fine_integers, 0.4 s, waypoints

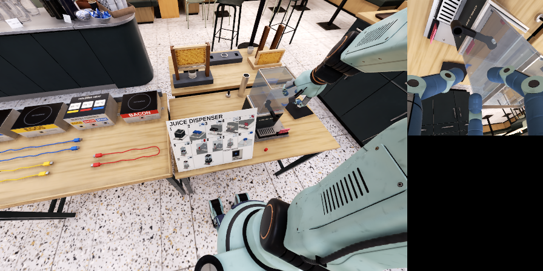R 400 -257 333, 40 -18 -90, 91 2 40, 34, tips 0 -25 146, 22 13 147, -21 13 147. Base. Camera 39 198 739, 50 -10 -86, -19 -98 0
39989,-25702,33338,19263,18983,2228,3386,0,-2456,14610,2200,1280,14695,-2120,1281,14679,0,0,0

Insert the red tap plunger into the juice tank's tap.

34539,-23367,18786,20191,20168,1102,3377,0,-2441,14606,2208,1291,14691,-2124,1292,14674,11,-21,1
